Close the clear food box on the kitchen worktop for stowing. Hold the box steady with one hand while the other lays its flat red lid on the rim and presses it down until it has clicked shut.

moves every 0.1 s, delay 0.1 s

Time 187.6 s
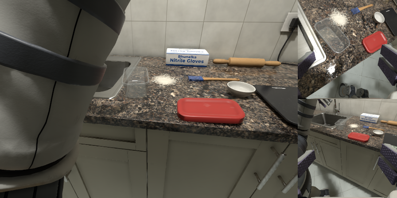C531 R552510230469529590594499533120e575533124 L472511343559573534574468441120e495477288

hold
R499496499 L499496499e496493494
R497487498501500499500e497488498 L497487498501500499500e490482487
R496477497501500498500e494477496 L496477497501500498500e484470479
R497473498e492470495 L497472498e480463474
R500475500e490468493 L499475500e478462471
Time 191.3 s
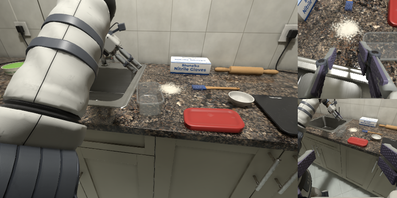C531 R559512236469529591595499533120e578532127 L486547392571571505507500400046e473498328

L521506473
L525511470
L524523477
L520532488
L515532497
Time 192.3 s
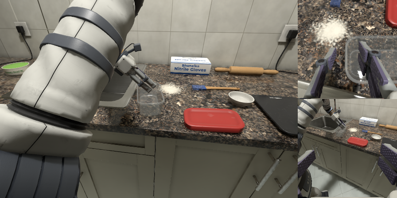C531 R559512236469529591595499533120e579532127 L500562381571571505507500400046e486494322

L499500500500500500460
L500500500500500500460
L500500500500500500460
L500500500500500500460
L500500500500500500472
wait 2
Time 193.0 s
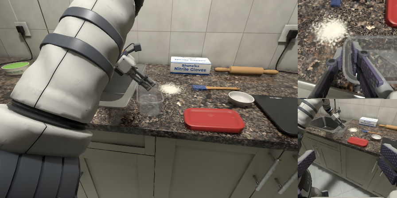C531 R559512236469529591595499533120e579532127 L500562381571571505507500400017e486494322

hold
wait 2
L499495499500498500500
L498486497500496500500
L497483494500492500500
L497488492500487500500
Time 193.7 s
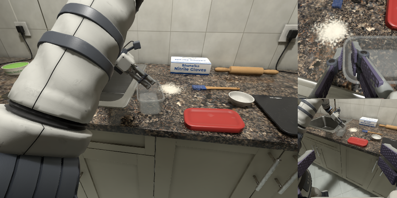C531 R559512236469529591595499533120e579532127 L499559380570571508511501401017e487493321

L496496491500483500500
L495501491499482500500
L495507491499486500500
L496514493499491501500
L497515496499495501500
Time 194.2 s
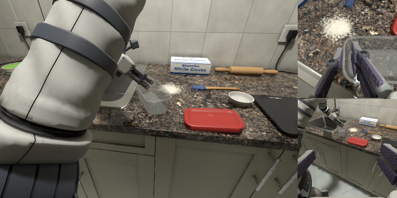C531 R559512236469529591595499533120e579532127 L497559376566570526536501407017e492487312

L499509498
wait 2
L500500500
L500500500500500500540
L500500500500500500540
L500500500500500500540
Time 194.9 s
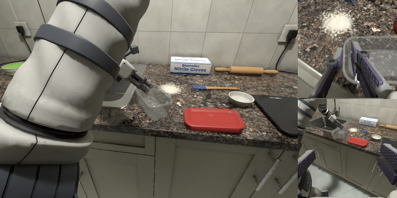C531 R559512236469529591595499533120e579532127 L496562375565571528539500408016e493488312

L500500500500500500540
L500500500500500500540
L500500500500500500540
L500500500500500500540
L500500500500500500540
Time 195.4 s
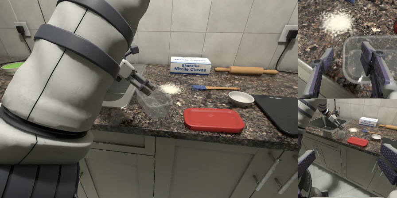C531 R559512236469529591595499533120e579532127 L496562375565571528539501408057e493488312

L500500500500500500540
L500500500500500500540
L500500500500500500520
hold
hold
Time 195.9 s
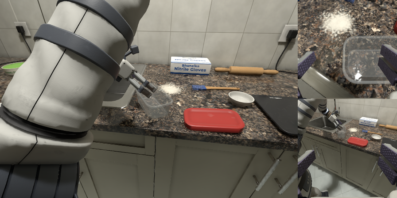C531 R559512236469529591595499533120e579532127 L496562375565571528539501408120e493488312

hold
L499498500
L497488499
L496477496
L504470488500504500500e509494485
L516472479500508500500e518497481
L533486472500512500500e523500479
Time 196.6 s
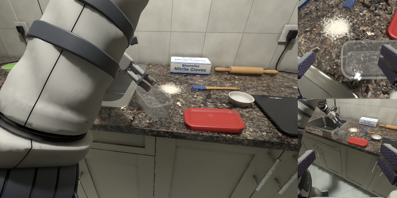C531 R559512236469529591595499533120e579532127 L497553372566571526536501407120e494485308

L545499467500515499500
L551507464500516500500
L551509464499516500500
L551509464499517500500
L550509464499517500500
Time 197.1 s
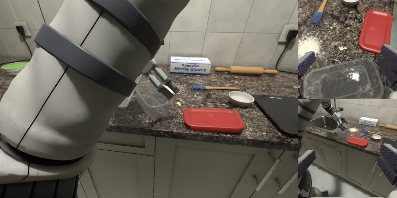C531 R559512236469529591595499532120e578532127 L518553356570571510513501401120e506485296

L550508464500516499500e516504477
L548508466500515499500e514504478
L539506473500513499500
L528505480499510500500
L515503489
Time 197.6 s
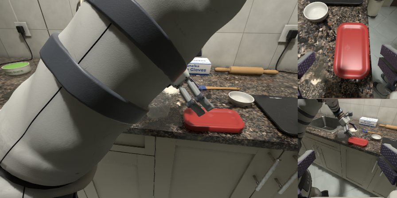C531 R559512236469529591595499532120e578532127 L540557341570571493489501401120e514488285

hold
hold
L500500500
hold
L502504500500500502500
L506511499501500505500e500500498
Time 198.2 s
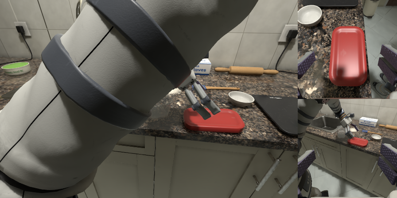C531 R559512236469529591595499533120e579532127 L542558338570571491486500401120e515489284

L511519498501501508500e500499497
L514525497502501511500e501500497
L513526498502500510500e501500498
L508525498501499507500e498499504
L503518499e497499506
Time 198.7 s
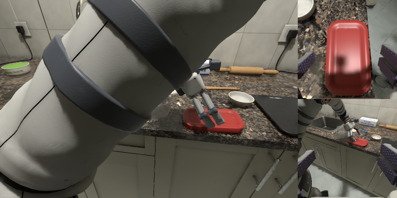C531 R559512236469529591595499533120e579532127 L547567338560580491485500401120e515489283

L500508500501500501500e497498503
hold
hold
hold
L500500500500500500460
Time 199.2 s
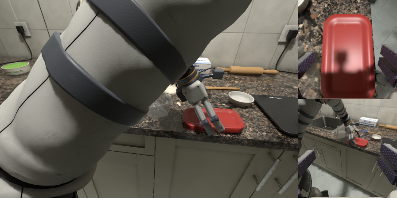C531 R559512236469529591595499533120e579532127 L548571337558581492486501401120e514489285

L500500500500500500460
L500500500500500500460
hold
L500500500500500500460
L500500500500500500460
L501501500500500500490
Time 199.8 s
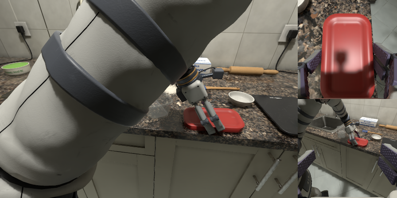C531 R559512236469529591595499533120e579532127 L548571337558581492486501401097e514489285

L501500500500500500490
L501500500500500500490
hold
L500500500
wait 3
L497490501
R500501502 L494477502500502500500
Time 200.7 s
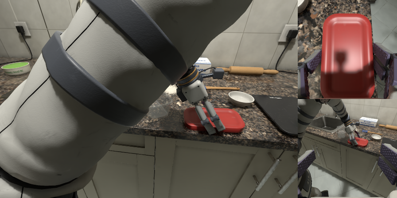C531 R559512236469529591595499533120e579532127 L548571337557581492486500401097e514489285

R495504510499500500500 L490463504501505500500
R490510520498499500500 L485456507501507500500
R484516533 L478459510502512500500
R480520543498499499500e520472528 L473467512502516500500
R476523548 L470480512502519500500
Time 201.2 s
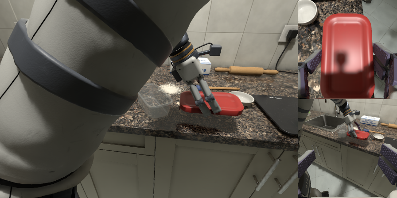C531 R556515243468531590594500533120e581526131 L542555340556582488476502403097e508483284

R475523550498500499500 L470491513502519501500
R475523550498500499500e511452551 L470497513503520501500
R475524549498499499500e507454557 L470498512503520500500
R475525548498499499500e507466564 L471498512503520500500
R475525548498499499500e512485571 L470498512503519501500
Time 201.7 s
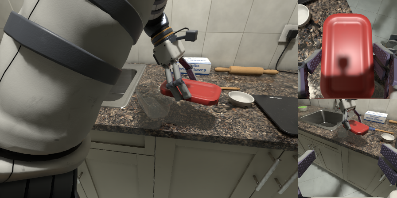C531 R545526267468535588594499535120e589506154 L528549346550583475446507416097e499481296

R475524549e516504576 L470499512503519501500
R475520549500500500500e512514575 L471497512503519500500e490503513
R475522550499500500500e506519573 L471499512502520501500e486508522
R476522551499499500500 L471498513502520501500e484507521
R476524550498499500500 L471499513502519501500
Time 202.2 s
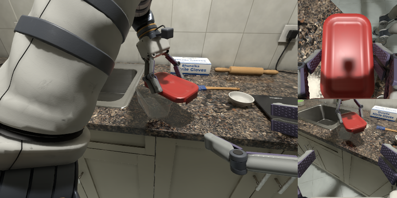C531 R533538292467539586593499536120e594505190 L514548352539585464422510438097e492483307

R476522550 L474497511503517500500
R476523549499500499500 L479498508502514500500
R476523549499500500500 L485500506501510500500
R477522548498500500500 L492500503501506500500
R478521546 L497500501
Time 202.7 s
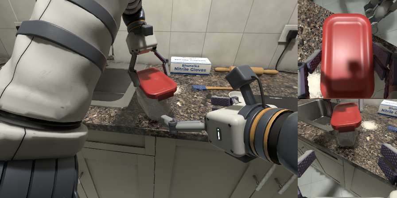C531 R521550316466542584592500538120e586512219 L502547357529586458409511461097e486486314

R482517537499500499500
R487512527
R494506515
hold
hold
